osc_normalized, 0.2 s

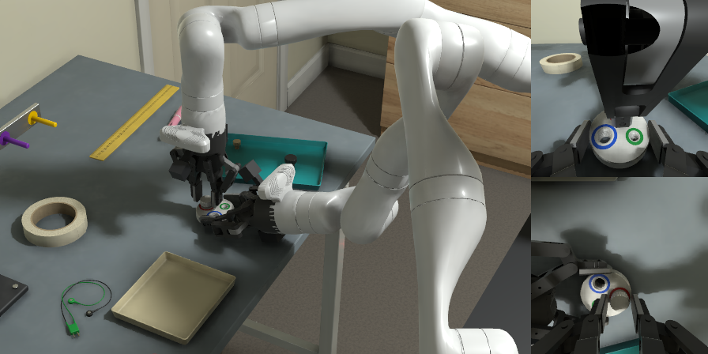R 652 26 850, 0 0 -100, 100 7 0, 31. L 621 27 821, 93 -1 -37, -1 -100 0, 69. Camera -96 1053 1813, 42 -69 -59, -85 -52 0

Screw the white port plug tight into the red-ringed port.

[-0.002, 0.004, -0.001, 0.000, -0.003, 0.326, 0.27, 0.000, 0.000, 0.000, 0.000, 0.000, 0.000, -0.41]
